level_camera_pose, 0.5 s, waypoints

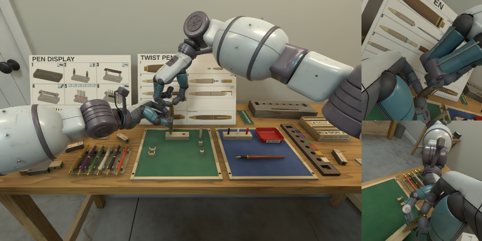R -33 279 539, 0 100 0, -89 0 -45, 0, tips 24 44 134, 27 72 136, 9 55 93. L -29 337 540, 90 42 8, 13 -9 -99, 0, tips 25 -43 133, 28 -71 136, 9 -55 79. Base. Head 0 32. Camera 419, 0 53 84, 100 0 0
R492570385500600500411500455000t500500500i500500500m500500500 L493584385590542508513491401000t500500500i500500500m500500500 B500500500 E500500

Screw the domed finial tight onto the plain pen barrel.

R492570385501600500411500455000t501505497i501493497m500500493 L493584385590542508513490401000t505482493i505523482m500500501
